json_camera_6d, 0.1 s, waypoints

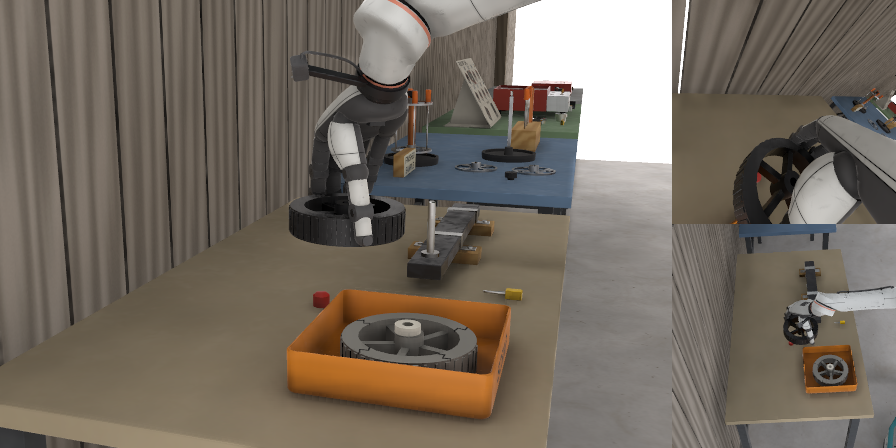R 9 -8 1058, -1 97 24, -30 -23 93, 136, tips 21 -17 174, 31 153 174, 6 151 178, -18 146 173, -40 144 147. Camera 382, 0 -97 -24
{"arm": {"position": [0.009, -0.008, 1.058], "rotation": [-0.953, 0.064, -0.295, -0.302, -0.227, 0.926], "gripper": 0.136, "thumb": [0.021, -0.017, 0.174], "index": [0.031, 0.153, 0.174], "middle": [0.006, 0.151, 0.178], "ring": [-0.018, 0.146, 0.173], "little": [-0.040, 0.144, 0.147]}}

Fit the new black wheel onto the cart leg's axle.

{"arm": {"position": [0.027, -0.021, 1.078], "rotation": [-0.945, 0.082, -0.317, -0.327, -0.229, 0.917], "gripper": 0.134, "thumb": [0.018, 0.005, 0.178], "index": [0.029, 0.136, 0.179], "middle": [0.006, 0.139, 0.179], "ring": [-0.018, 0.141, 0.174], "little": [-0.040, 0.144, 0.147]}}
